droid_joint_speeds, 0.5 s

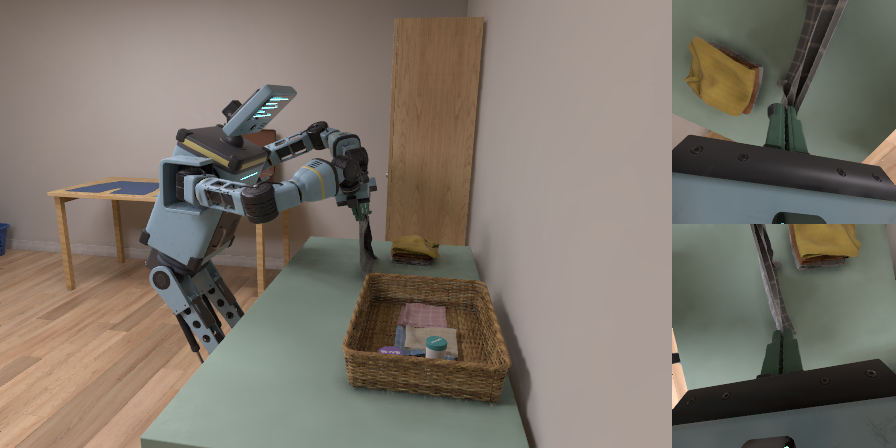R joints 111 34 -72 86 -86 78 -41, 595 -105 227, 17 46 -87, 98 0 20, 2. L joints 141 17 -117 82 107 -69 156, 595 91 203, 21 -1 -98, -97 -14 -21, 2. Torso joints 422. Base. Camera 824 -1709 622, -18 95 -25, 98 19 1

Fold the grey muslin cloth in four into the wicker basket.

[-0.06, 0.23, 0.03, 0.27, 0.02, -0.01, 0.04, 1.00, 0.01, -0.07, 0.03, 0.15, -0.04, 0.02, 0.12, 0.99, 0.000, 0.000, 0.000, 0.000]
